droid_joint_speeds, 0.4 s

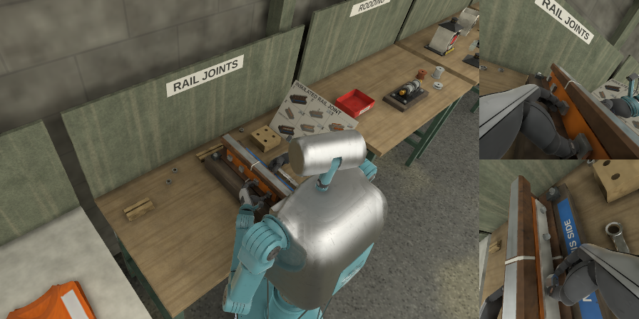R joints 10 32 -3 113 75 -83 74, 403 -163 112, -23 94 -26, 64 -5 -76, 9, tips 15 29 124, 19 62 126, 6 45 63. L joints 0 18 -41 124 14 -32 73, 360 -59 113, 4 -94 -34, -100 -5 0, 71, tips 15 -4 124, 24 -90 125, 6 -90 125. Torso joints 309. Base. Camera -238 678 1329, 48 -48 -74, -64 -77 8

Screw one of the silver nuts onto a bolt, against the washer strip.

[0.12, 0.02, -0.06, -0.11, 0.08, -0.15, 0.16, 1.00, -0.002, 0.002, -0.002, -0.001, -0.003, -0.002, 0.000, 0.000, 0.000, 0.00, 0.00, 0.00, 0.00, 0.00, 0.00, 0.00, 0.27, 0.000, -0.001, 0.002, 0.000, 0.000, 0.000, 0.000, 0.000, 0.000, 0.000, 0.000, 0.000, 0.000]
